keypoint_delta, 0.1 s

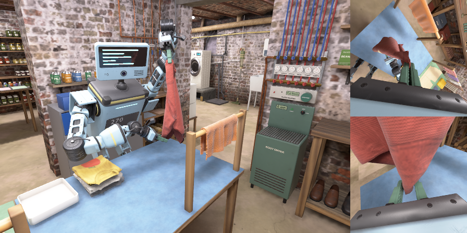R -60 522 1119, 81 50 31, 36 -1 -93, 28. L -27 67 1123, 9 89 -45, -18 -43 -89, 3. Base. Camera 1478, 0 32 95, 100 -1 0

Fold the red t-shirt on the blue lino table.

R500500500501500496498500504 L500500500499498496501502504 B500500500
